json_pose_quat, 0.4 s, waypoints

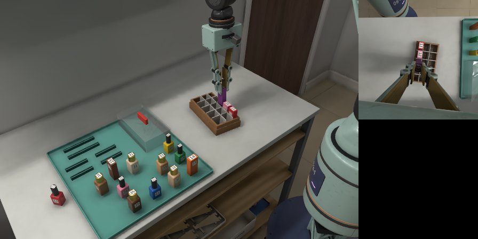R 508 -206 136, -7 11 -99, 81 58 0, 19. Base. Camera 528 831 827, 11 -76 -64, -99 -13 -2
{"arm": {"position": [0.508, -0.206, 0.136], "rotation": [0.057, -0.455, -0.888, -0.031], "gripper": 0.019}, "base": [0.000, 0.000, 0.000]}

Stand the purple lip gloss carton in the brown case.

{"arm": {"position": [0.512, -0.206, 0.129], "rotation": [0.054, -0.455, -0.888, -0.028], "gripper": 0.015}}
